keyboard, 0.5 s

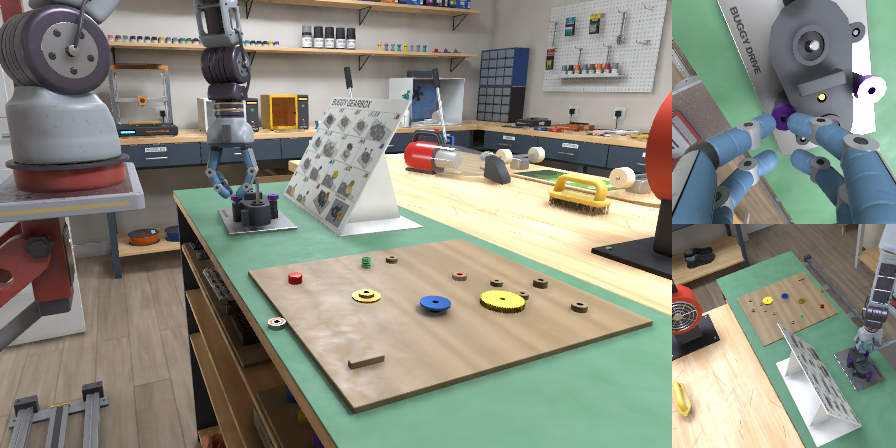R -214 208 1006, 3 100 -9, 100 -2 5, 9, tips 18 -14 147, 18 11 146, -18 13 147, -18 -14 147. Base. Camera 289, 0 27 96, 100 0 0

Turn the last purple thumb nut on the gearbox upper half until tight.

> a11 f1 w5 e45 x9 thumb 0 1 -1 index 0 -5 -1 middle 0 -6 0 ring 0 7 -1
